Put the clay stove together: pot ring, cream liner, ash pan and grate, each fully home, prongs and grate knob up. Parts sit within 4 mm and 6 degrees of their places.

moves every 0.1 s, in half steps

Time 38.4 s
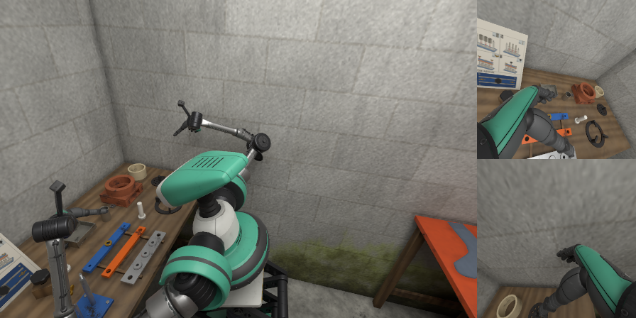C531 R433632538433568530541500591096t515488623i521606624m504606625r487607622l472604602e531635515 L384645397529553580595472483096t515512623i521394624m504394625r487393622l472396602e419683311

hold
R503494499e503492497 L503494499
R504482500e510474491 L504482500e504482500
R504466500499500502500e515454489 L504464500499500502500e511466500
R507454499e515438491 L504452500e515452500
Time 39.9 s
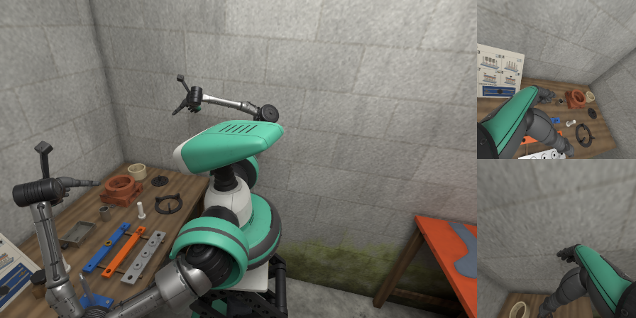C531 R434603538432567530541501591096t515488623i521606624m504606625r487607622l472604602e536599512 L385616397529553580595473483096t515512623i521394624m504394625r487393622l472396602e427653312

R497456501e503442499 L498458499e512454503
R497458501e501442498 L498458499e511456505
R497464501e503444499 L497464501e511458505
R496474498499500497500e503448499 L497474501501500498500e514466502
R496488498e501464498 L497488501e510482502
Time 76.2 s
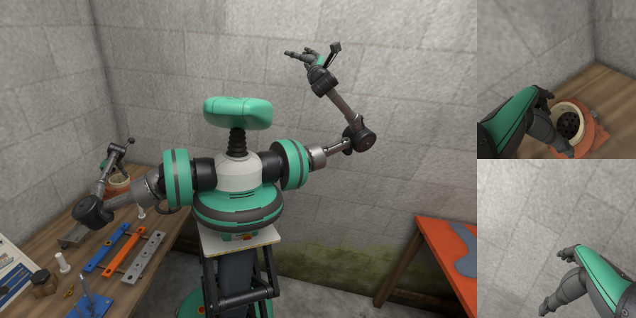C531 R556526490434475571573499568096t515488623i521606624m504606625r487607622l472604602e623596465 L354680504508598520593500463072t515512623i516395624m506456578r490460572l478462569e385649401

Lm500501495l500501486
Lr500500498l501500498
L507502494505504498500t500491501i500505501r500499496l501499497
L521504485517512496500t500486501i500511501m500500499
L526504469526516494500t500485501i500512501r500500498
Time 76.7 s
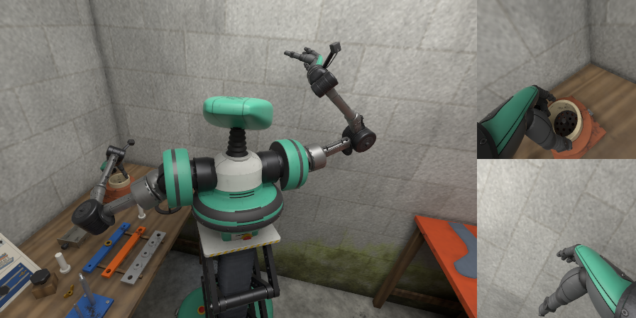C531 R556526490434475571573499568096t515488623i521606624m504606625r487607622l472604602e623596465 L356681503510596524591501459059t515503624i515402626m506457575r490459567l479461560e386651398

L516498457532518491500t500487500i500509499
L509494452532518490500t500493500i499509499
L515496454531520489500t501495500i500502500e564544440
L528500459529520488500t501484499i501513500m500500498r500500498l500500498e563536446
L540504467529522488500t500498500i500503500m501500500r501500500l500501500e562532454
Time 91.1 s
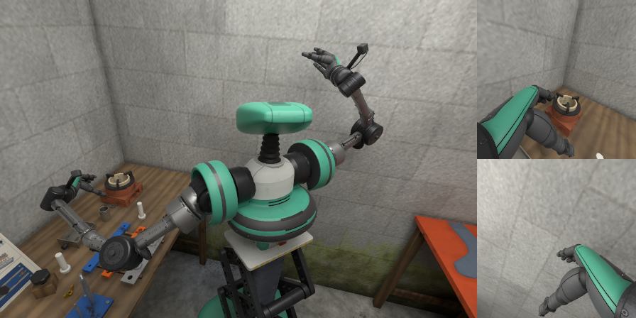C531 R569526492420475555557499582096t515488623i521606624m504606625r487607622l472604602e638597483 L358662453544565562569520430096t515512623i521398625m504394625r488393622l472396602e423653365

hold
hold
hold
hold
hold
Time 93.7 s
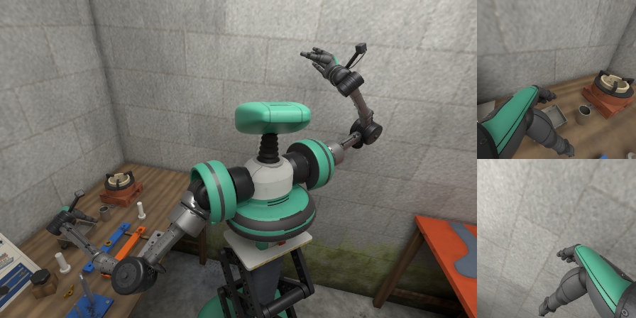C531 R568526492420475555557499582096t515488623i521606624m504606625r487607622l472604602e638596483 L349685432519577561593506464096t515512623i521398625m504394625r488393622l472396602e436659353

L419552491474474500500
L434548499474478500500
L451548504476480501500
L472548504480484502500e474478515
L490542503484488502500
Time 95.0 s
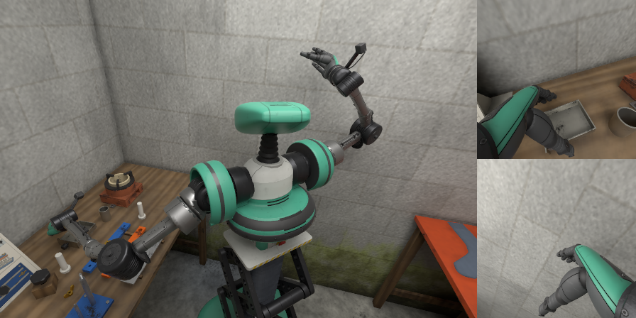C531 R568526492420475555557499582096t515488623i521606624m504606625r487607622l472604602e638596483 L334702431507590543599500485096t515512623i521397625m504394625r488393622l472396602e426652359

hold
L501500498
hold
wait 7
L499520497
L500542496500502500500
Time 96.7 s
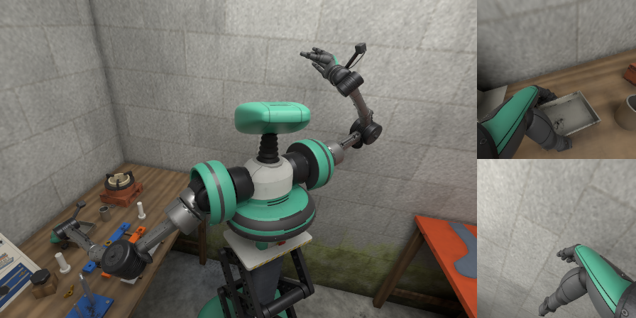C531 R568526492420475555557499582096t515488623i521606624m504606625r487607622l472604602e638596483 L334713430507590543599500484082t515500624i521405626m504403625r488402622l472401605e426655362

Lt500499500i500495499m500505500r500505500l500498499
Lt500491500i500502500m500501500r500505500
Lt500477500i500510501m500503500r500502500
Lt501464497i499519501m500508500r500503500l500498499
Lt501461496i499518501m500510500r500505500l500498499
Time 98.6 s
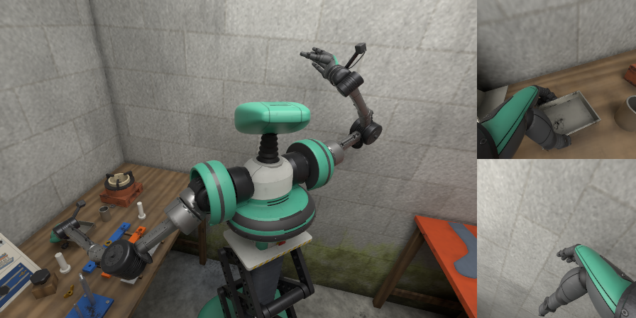C531 R567526492420475555557499582096t515488623i521606624m504606625r487607622l472604602e638596483 L334711430507590543599500485077t515497624i521406626m504406625r487406621l472397603e426655362

L503446499500482500500
L506434496500472500500
L507426494500466500500
L507426488500462500500
L509430484500462500500
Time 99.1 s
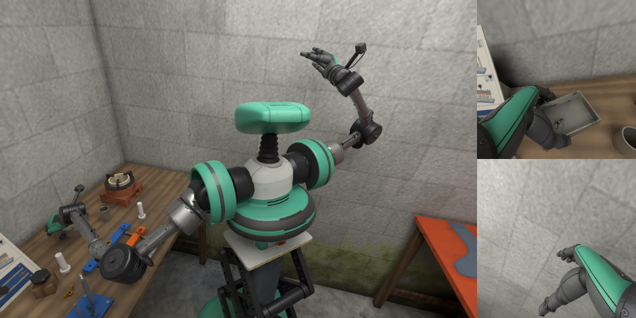C531 R568526492420475555557499582096t515488623i521606624m504606625r487607622l472604602e638596483 L335694428494590543599500512077t515497624i521406626m504406625r487406621l472397603e428653356

L509432478500462500500e507498488
L511432472500462500500e506496490
L513434469500462500500e505498493
L514436467501462498500e502498496
L514438465501462498500e496494498
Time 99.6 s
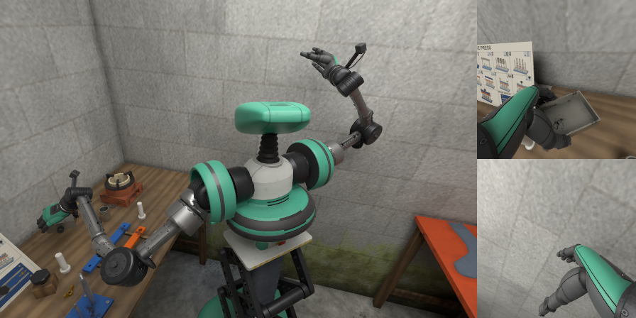C531 R568526492420475555557499582096t515488623i521606624m504606625r487607622l472604602e638596483 L337678420480590540589500545077t515497624i521406626m504406625r487406621l472397603e430653354

L512440470498464499500
L510448476498470499500
L506464485499478497500
L503482493501490498500
L501494498
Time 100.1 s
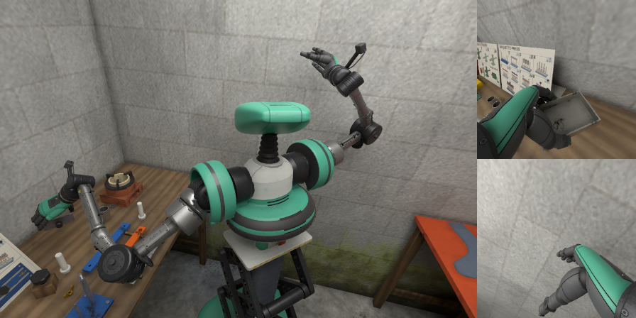C531 R568526492420475555557499582096t515488623i521606624m504606625r487607622l472604602e638596483 L339668416473590535579500561077t515497624i521406626m504406625r487406621l472397603e428651355

hold
hold
B500497496
Lt499470497r501506501 B500490485
B500479469
B501469453
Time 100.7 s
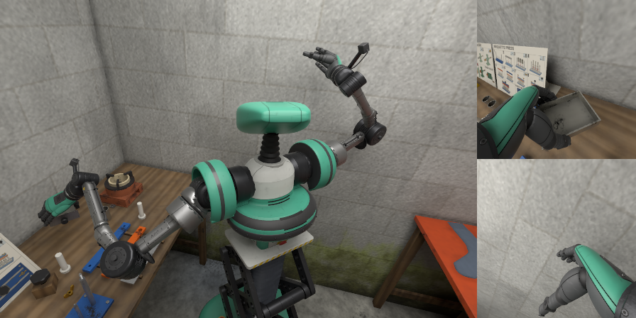C531 R572525492423475558560498580096t515488623i521606624m504606625r487607622l472604602e645596480 L341669425475590536582499557077t515497624i521406626m504406625r487406621l472397603e429651361

B501461441
B500455432
B499452427
B499452426
B499455431
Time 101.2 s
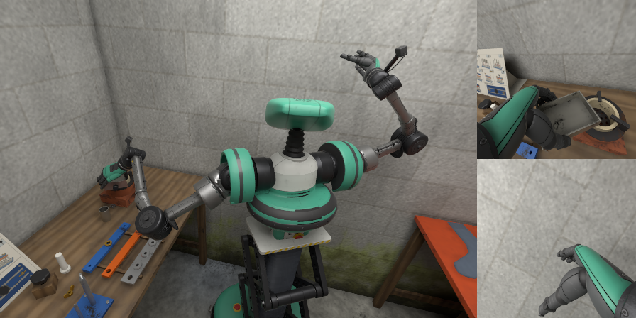C531 R608526492437475573576499565096t515488623i521606624m504606625r487607622l472604602e677597462 L367668475483590540592500539077t515498624i521406626m504406625r488406622l472397603e440651397

B500461440
B501469453
B501480469
Lt500470497i500514500m501509499r501505501 B500490486
hold
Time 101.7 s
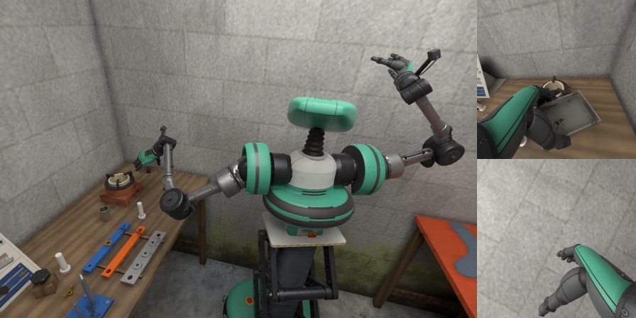C531 R635526486450475583586499552096t515488623i521606624m504606625r487607622l472604602e694597447 L394668510489590543597501523077t515498624i521406626m504406625r488406622l472397603e450651417

hold
Lt500473498i499513501m500508500r500504500l500499500
Lt500476499i499511501m500507500r500503500
Lt500479499i500510501m500506500
Lt500480500i500510501l500501501
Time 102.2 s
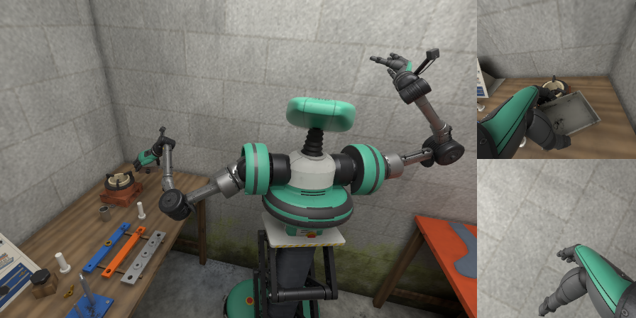C531 R634526485450475583586499552096t515488623i521606624m504606625r487607622l472604602e695596447 L394668509490590543597500523077t515498624i521406625m504405625r488405622l472398604e451651417

Lt500481500l500501501
Li500509501
Lt500474499i500512501m501508500r500504501
Lt501468497i499515501m501509500r500505501l500502501
L510510497500494500500t501465496i499517500m500510499l500502501
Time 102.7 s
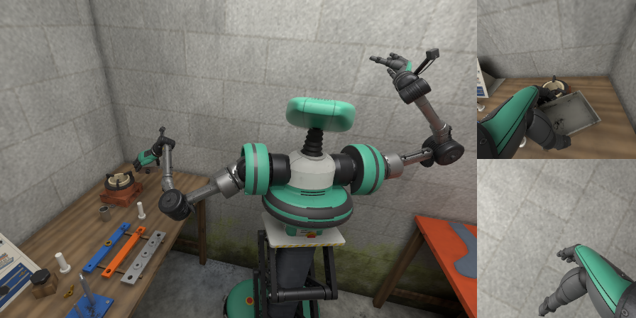C531 R634526485450475583586499552096t515488623i521606624m504606625r487607622l472604602e695596448 L393668509490590543597500523077t515498624i521406625m504406625r487405622l472401605e450651417

L525534491500484500500t501464496i499518501l500502501
L544554488500474500500t501465496
L559564488500466500500t501467497i500516501
L567566489500462500500e507514505
L565564488500460500500t500469497m501509500
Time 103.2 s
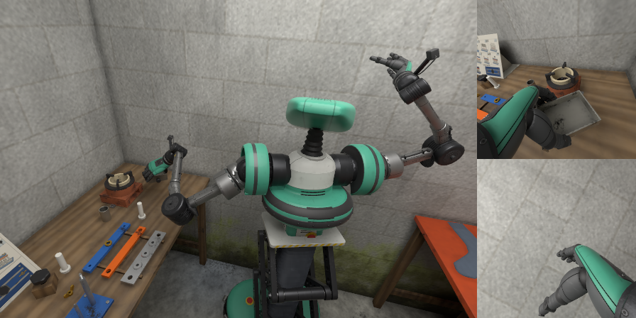C531 R634526485450475583586499552096t515488623i521606624m504606625r487607622l472604602e694596447 L404681506480590539589500545077t515498625i521406626m504406625r487406622l471402606e453655416

L552564485498460499500
L533564483499462497500i500515501
L506560481501464498500
L477550477500464500500r501504500
L456542475500462500500e501510529
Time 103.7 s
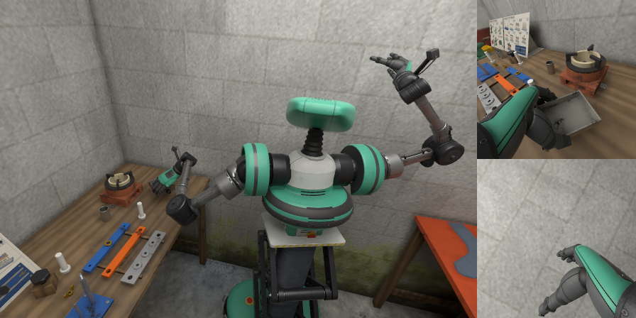C531 R634526485450475583586499552096t515488623i521606624m504606625r487607622l472604602e694596448 L409697501468590531569500572077t515498624i521406626m504406625r487406622l471402606e455661421

L446534478500462500500
L445530482500462500500
L448532485500460500500
L458534487500462500500
L474534489500470500500
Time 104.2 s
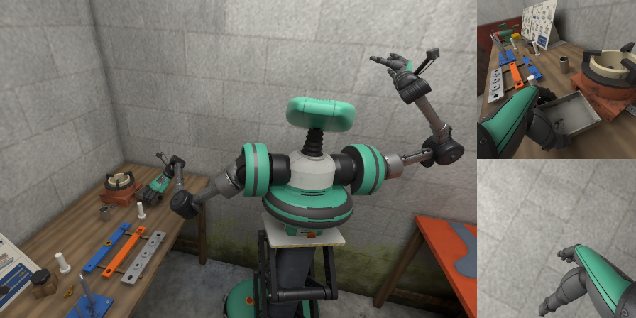C531 R634526485450475583586499552096t515488623i521606624m504606625r487607622l472604602e694597448 L396706496460590518541500591077t515498624i521406626m504406625r488406622l471402606e456663432

L488526493500480500500
hold
hold
L502498501500500500500
hold
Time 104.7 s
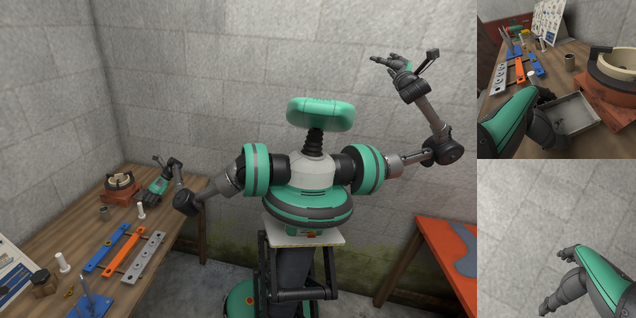C531 R634526485450475583586499552096t515488623i521606624m504606625r487607622l472604602e694597448 L394710495458590514532500595077t515498624i521406626m504406625r488406622l471402606e457665436

Lt499468497i500516501r500505501l502500500
hold
hold
L501498498
L498498495
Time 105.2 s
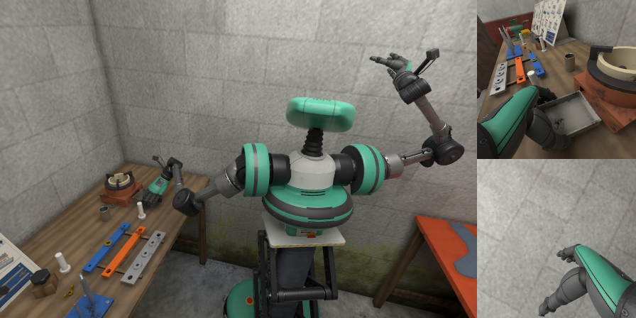C531 R634526485450475583586499552096t515488623i521606624m504606625r487607622l472604602e694597448 L394710495459590514532500595077t515498624i521406626m504406625r488406622l473401605e457665436

L495498491499502502500
L495498491
L494498493501502503500
L491498496t500467496i499516500r500504500l499500500
L489498500
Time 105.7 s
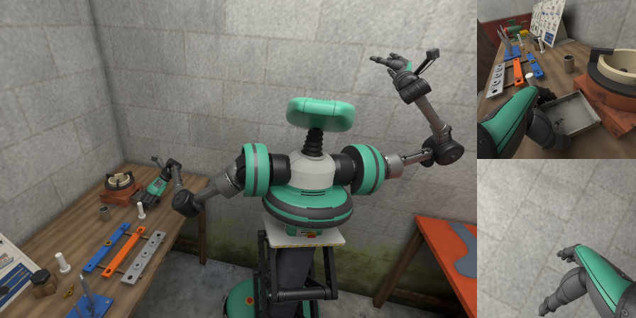C531 R634526485450475583586499552096t515488623i521606624m504606625r487607622l472604602e694597448 L392710494458589515534500594077t515498624i521406626m504406625r488406622l472401605e457664434

L489498500
L492498499t500468497r501505501l501501500
L490498498t500471498i500514501
L490498498t500474498i500513501m500508500r501504500
L491498501500498500500t499475499i500512501m500507500r500503500l501501500
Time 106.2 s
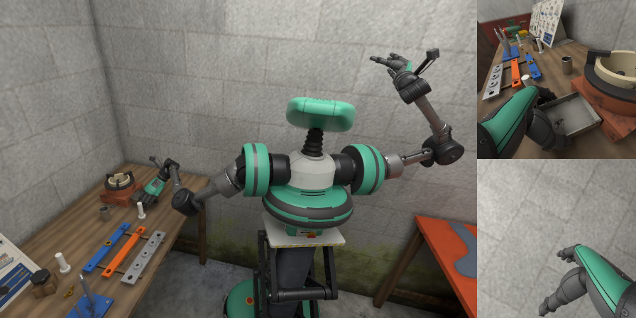C531 R634526485450475583586499552096t515488623i521606624m504606625r487607622l472604602e694597448 L390710493458589515534500594077t515498624i521407626m504406625r488406622l472403606e457664435

L492498503500496500500
L494496504r500503500
L497498501t500471498r500504500
Lt500466497i499514501m500508500
Lt500464496i499516500m500509499r500505500
L498498499t500465496
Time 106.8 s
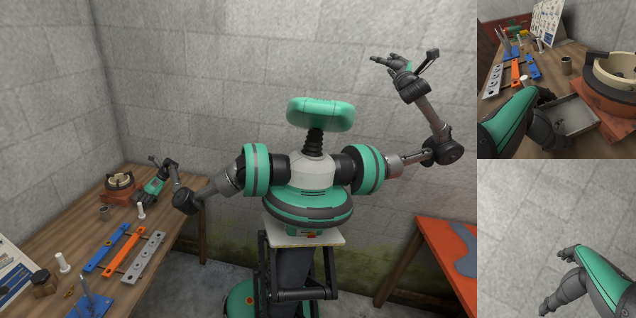C531 R634526485450475583586499552096t515488623i521606624m504606625r487607622l472604602e694597448 L389710494457589514532500595077t515499624i521407626m504407625r488407622l472403606e456663437

L490498504500496500500
L478498511500492500500
L472498516500490500500t500467497i500513501m500507500
L470500516499488502500t500470498i500512501
L471500514500492504500t500472498i500511501m500506500r501504500l501499500
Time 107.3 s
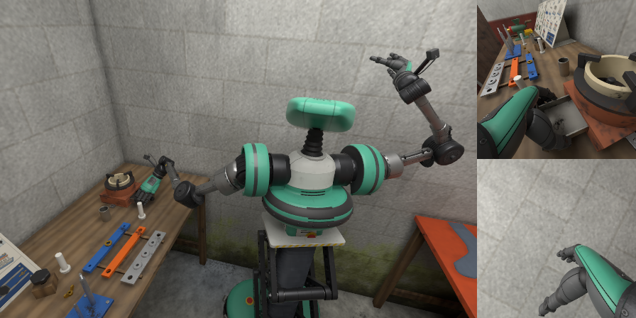C531 R634526485450475583586499552096t515488623i521606624m504606625r487607622l472604602e694597448 L382710497456589511525501597077t515499624i521407626m504407625r487407622l472403606e457662445

L474500511501494507500
L475502507503498510500l501499499
L479502504503500510500l500497499
L488500502501500507500i500512501l500495498
hold
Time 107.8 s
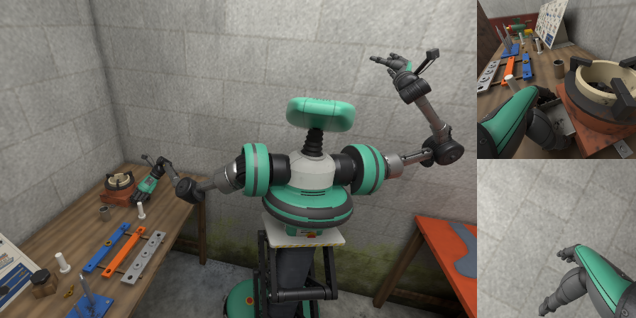C531 R634526485450475583586499552096t515488623i521606624m504606625r487607622l472604602e694597448 L377711498451586511523501597077t515498624i521406626m504406625r488406621l472398603e457661450

L500498500r500505501l500499500
Ll500502501
L500500500t499480500i500510501m500506500r500504501
Lt500493500i500503500m500502500r500501500l501500500
L500502500t500501500i500499500m500499500r500500499l500498499
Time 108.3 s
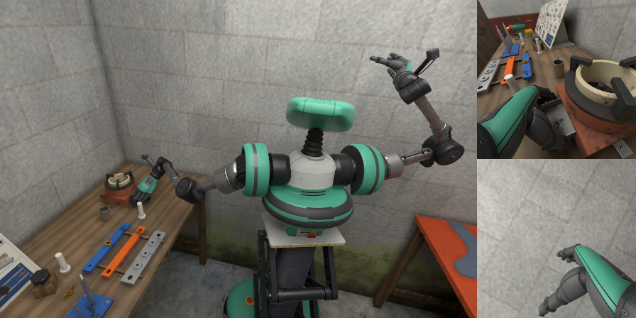C531 R634526485450475583586499552096t515488623i521606624m504606625r487607622l472604602e694597448 L377711499450586511523501597078t515499624i521406626m504406625r487406622l472399604e457661451

L500500500t500501500r500499500l500498499
Lt500501500i500498500m500498500r500498500l500498499
Lt500501500i500498500m500497500r500497500l500498499
L500496500t500506500i500494500m500494500r500495500l500498499
L500476500t500510500i500494500m500491500r500492500e491490490
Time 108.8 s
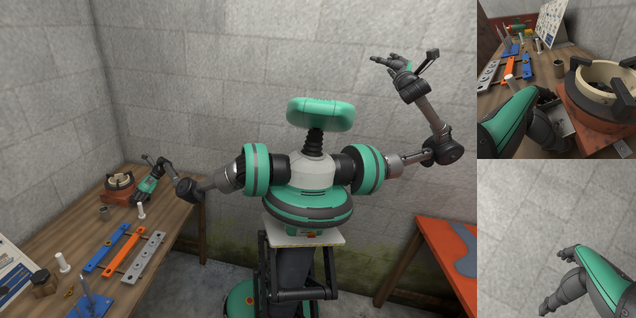C531 R634526485450475583586499552096t515488623i521606624m504606625r487607622l472604602e694597448 L377710499450586511523501597090t515505624i521399626m504400625r487401622l472396602e457661451

L500454500t500497501i500502500m500504500r500504500l500502501e486484486
L505444498t500486501i500512500m500511500r500512500l500507504
L517450496501498503500i500509500l500508504
L541468491502494512500t500490500i500505498m500511500r500505500l500507503
L562488486504490521500t500498500i500506499m500505500r500505500l500508503
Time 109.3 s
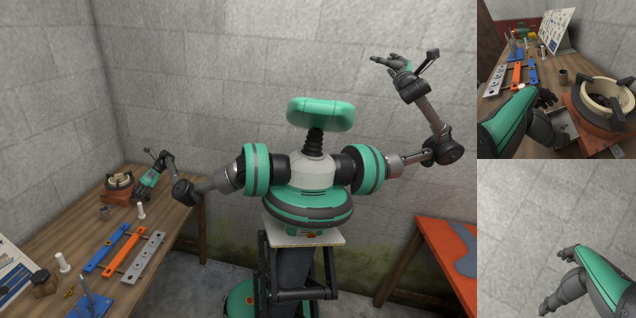C531 R634526485450475583586499552096t515488623i521606624m504606625r487607622l472604602e694597448 L381700498447584511522501598069t515493625i521409626m504410626r487410622l472404607e455659445

L571502484505488526500t500498500i500503500m500505500r500505500l500508503
L569510485505490524500i500505500l500507502
L548526489502492516500t500494500e530540484
L526544495501496507500t500501500i500501500e536542502
L509554499t500497500i500503500m500502500e536538513
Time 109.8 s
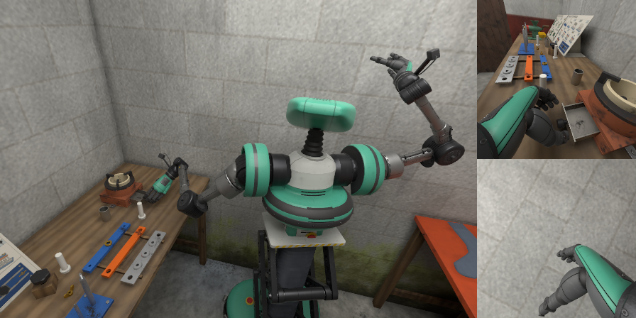C531 R634526485450475583586499552096t515488623i521606624m504606625r487607622l472604602e694597448 L394704495434574509515501599059t515489625i521415625m504415626r487415622l472414609e461668438

L502550501t500501500i500501500m500501500e531530513
L500532500
L500512500i500499500
hold
hold
L488500502
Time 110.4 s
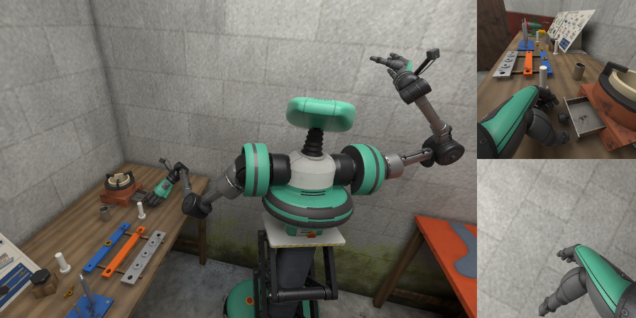C531 R634526485450475583586499552096t515488623i521606624m504606625r487607622l472604602e694596448 L394711495434574509515501599059t515490625i521416626m504416626r487415622l472414609e465672440

L477500503e504500517
L469498507e507502525
L471500508
L472498506
L470498505
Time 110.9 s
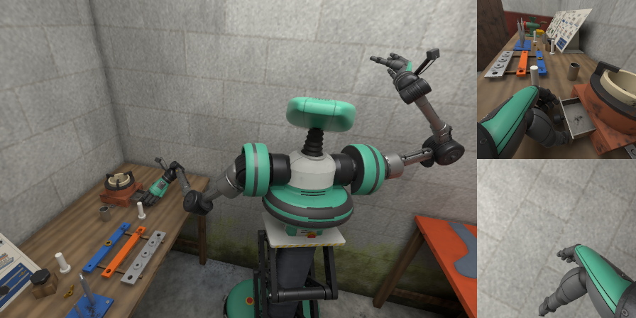C531 R634526485450475583586499552096t515488623i521606624m504606625r487607622l472604602e695597447 L387711496434574509515501599059t515490625i521416626m504416626r487415622l472414609e465672445

L470500505
L469500507
L471500508500498500500
L471498508
L472498506
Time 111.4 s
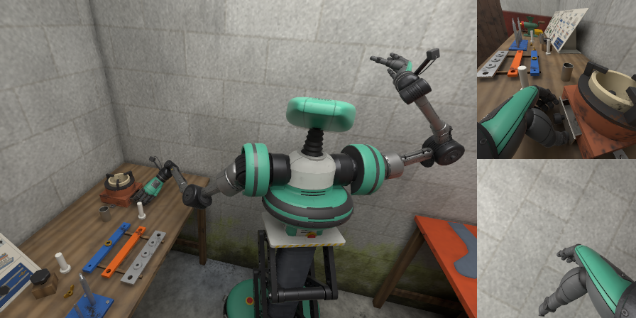C531 R634526485450475583586499552096t515488623i521606624m504606625r487607622l472604602e695596447 L380711498434574509514501599059t515490625i521416626m504416626r487415622l472414609e464668451

L475498503
L481500503
L486500503
hold
L493500501t503501500
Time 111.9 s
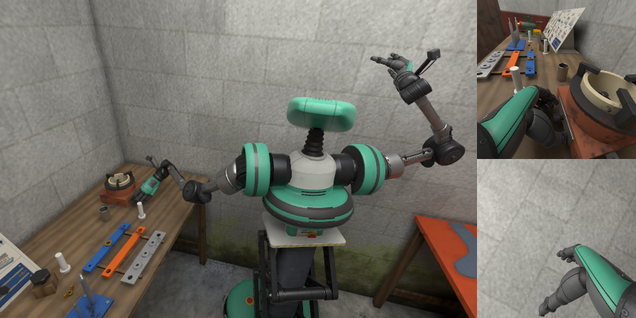C531 R634526485450475583586499552096t515488623i521606624m504606625r487607622l472604602e695596447 L376711498434575509514501599059t512490625i520416625m504416626r487415622l472414609e463666454

Li501500500
Lt505501500
Li502500500
Lt506502500
hold
Lt507502499
L494494500t507504499i502498500m500497499r500497500l500497500
L497468492501502503500t508511500i502491500m500491500r500492500l500493498
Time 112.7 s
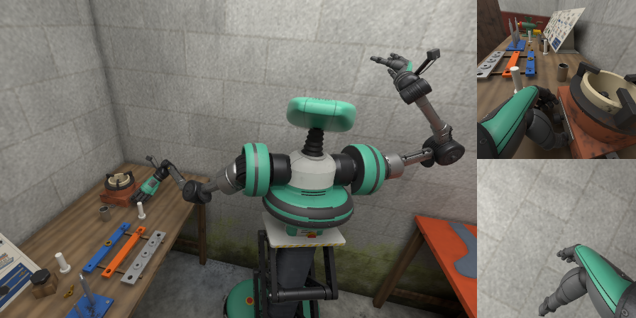C531 R634526485450475583586499552096t515488623i521606624m504606625r487607622l472604602e695596447 L376710498434575509514501599063t513492623i521415625m504414625r487414622l472411609e463666454

L501436483500502504500t508518500i502486500m500487500r500487500l501491497
L507410468501502507500t508519499i502484499m500488500r500488500l500492496
L516398457501502507500t505512499i499493500
L526402442501504509500t497500501i499499500l499495498
L537412431501506509500t495494501e493500402
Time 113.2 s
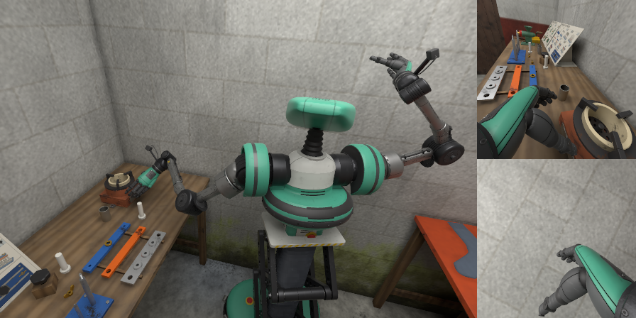C531 R634526485450475583586499552096t515488623i521606624m504606625r487607622l472604602e694596447 L379690490430571511517501599096t520512623i522399625m504401625r487400622l472404606e459667438

L546430419502506512500t495494501e505506392
L550446415502504512500
L543462422501504509500e535522421
L531470441501502507500e538524449
L518484466500500504500e527518476
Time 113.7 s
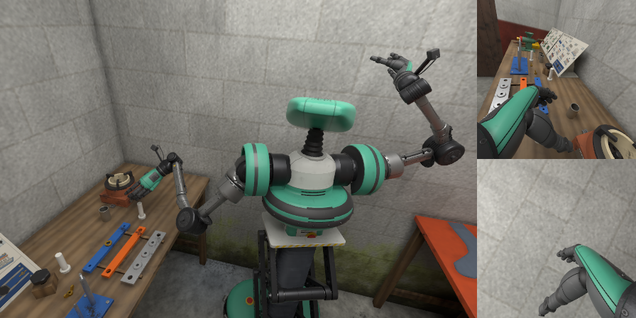C531 R634526485450475583586499552096t515488623i521606624m504606625r487607622l472604602e694596447 L389676472426565516522500598091t515506624i522400625m504401625r487400622l472400605e465670416

hold
hold
hold
hold
hold
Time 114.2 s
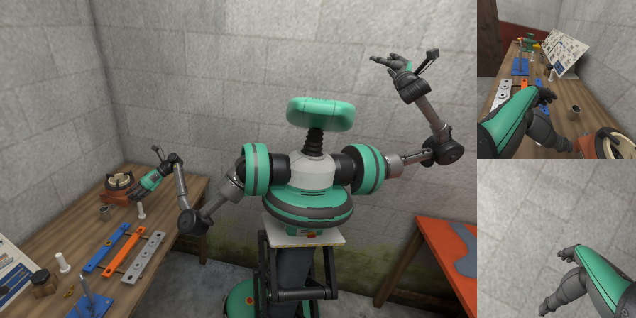C531 R634526485450475583586499552096t515488623i521606624m504606625r487607622l472604602e695596448 L389676470425564516521501598091t515506624i522400625m504401625r487400622l472400605e466671416

hold
hold
hold
hold
hold
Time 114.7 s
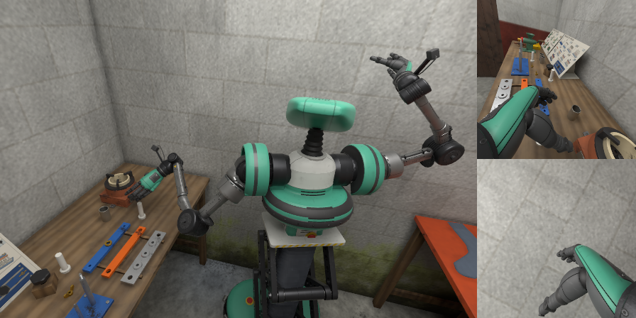C531 R634526485450475583586499552096t515488623i521606624m504606625r487607622l472604602e695596448 L390676470425564516521501598091t515506624i522400625m504401625r487400622l472400605e466671416

done
